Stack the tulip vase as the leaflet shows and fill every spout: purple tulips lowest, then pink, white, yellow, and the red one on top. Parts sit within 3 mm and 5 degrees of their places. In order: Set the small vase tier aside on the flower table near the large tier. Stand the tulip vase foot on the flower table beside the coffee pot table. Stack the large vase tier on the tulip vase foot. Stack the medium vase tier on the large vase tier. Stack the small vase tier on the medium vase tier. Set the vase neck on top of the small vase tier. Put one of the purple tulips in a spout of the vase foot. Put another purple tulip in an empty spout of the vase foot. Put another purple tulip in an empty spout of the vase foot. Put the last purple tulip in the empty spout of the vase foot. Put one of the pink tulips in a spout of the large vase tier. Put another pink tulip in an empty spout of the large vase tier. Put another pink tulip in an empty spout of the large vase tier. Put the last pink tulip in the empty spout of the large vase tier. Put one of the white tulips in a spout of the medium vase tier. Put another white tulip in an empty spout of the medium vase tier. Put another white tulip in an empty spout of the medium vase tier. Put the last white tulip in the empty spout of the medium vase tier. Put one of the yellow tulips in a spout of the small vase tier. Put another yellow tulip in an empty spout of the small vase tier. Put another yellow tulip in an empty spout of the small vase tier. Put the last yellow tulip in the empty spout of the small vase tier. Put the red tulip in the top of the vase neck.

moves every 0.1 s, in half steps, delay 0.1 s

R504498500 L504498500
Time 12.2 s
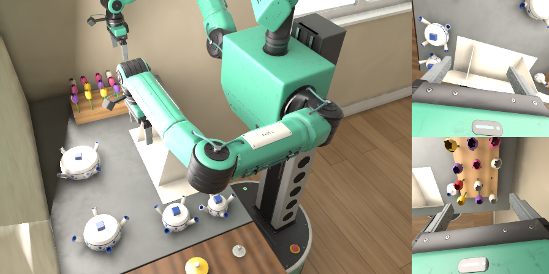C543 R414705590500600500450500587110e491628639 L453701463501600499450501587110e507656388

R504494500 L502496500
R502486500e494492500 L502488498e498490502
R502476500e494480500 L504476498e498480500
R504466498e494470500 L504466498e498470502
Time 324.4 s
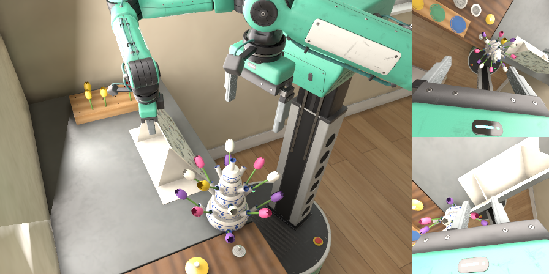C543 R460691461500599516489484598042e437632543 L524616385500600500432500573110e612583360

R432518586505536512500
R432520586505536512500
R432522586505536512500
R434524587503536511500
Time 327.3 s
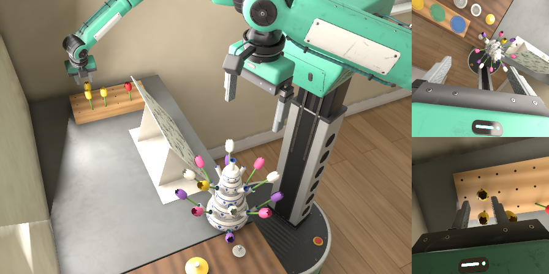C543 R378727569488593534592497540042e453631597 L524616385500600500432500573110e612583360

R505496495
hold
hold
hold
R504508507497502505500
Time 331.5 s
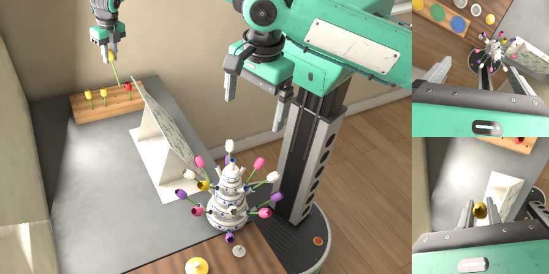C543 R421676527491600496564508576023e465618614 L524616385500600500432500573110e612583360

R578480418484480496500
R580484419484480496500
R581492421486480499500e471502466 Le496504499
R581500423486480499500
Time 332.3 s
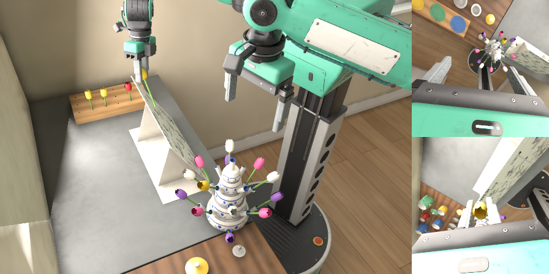C543 R453674493498597475540524588023e454621600 L524616385500600500432500573110e611583360

R578530426487484501500
R579532429487486501500
R578536433489488502500e467532418
R578538435489488502500e469530414
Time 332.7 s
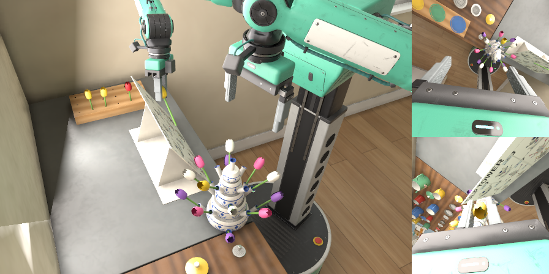C543 R470681477501594466530532590023e446627586 L524616385500600500432500573110e611583360

R580540435491488502500
R581538439491490502500
R574534448494492501500
R566530458
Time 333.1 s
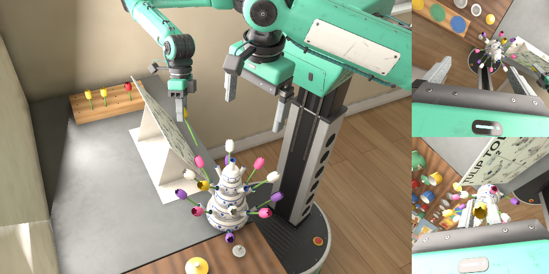C543 R487689463503592461522538590023e441635566 L524616385500600500432500573110e611583360

R550522471
R535514482
R518506492
hold
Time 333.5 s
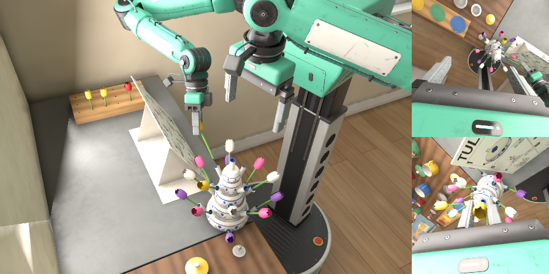C543 R498695456503591459521539590023e440643553 L524616385500600500432500573110e611583360

hold
R501498502
hold
hold
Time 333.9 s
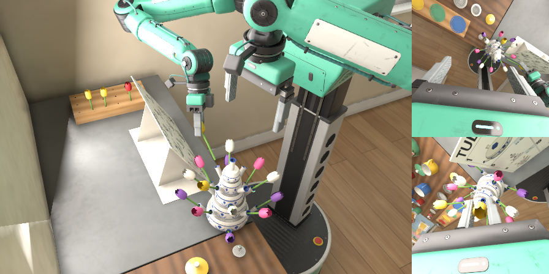C543 R498695456504591459521539590023e440644552 L524616385500600500432500573110e612583360

R501500502
hold
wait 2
R503508497500500502500
R506516491e499506485
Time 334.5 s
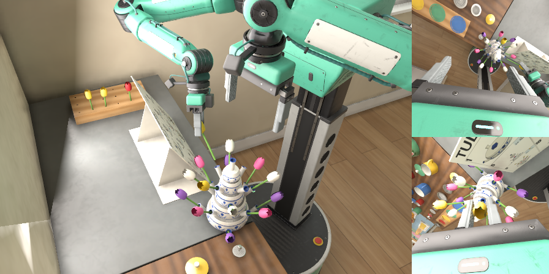C543 R498695456503591459520539590023e440644552 L524616385500600500432500573110e612583360

R511520488
R514520487
R514522487
R513520489498500500500
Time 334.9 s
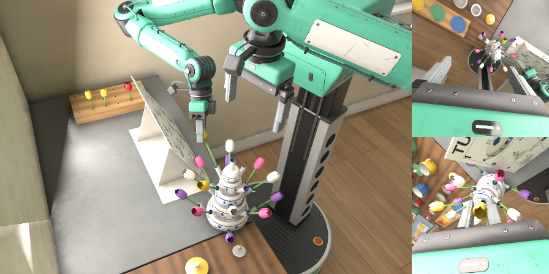C543 R500700453503591459520539590023e440646548 L524616385500600500432500573110e611583360

R513520491
R513520491
R513520489
R513518491
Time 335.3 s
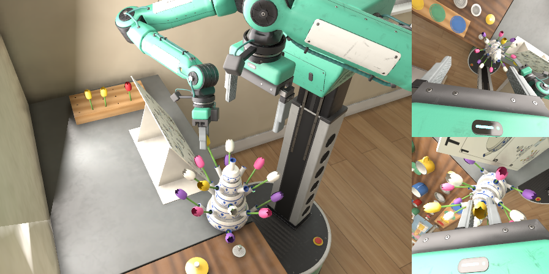C543 R503705450503591459520540589023e442650545 L524616385500600500432500573110e611583360

R508510494
hold
R501498502
hold
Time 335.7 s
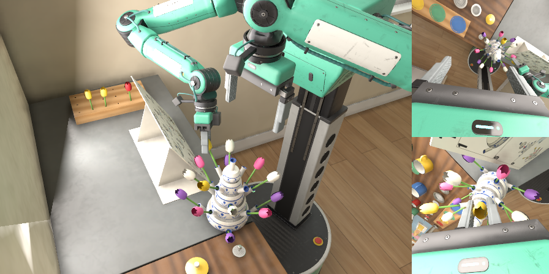C543 R504707449503591459520540589023e442652543 L524616385500600500432500573110e611583360

hold
hold
R502498500500500500524
hold
hold
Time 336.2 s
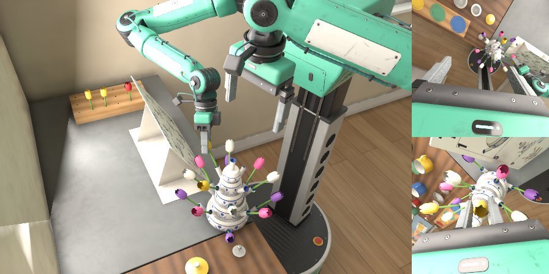C543 R504707449503591459520540589040e442652543 L524616385500600500432500573110e612583360

hold
R501490506
R501474513e493480504
R499458520
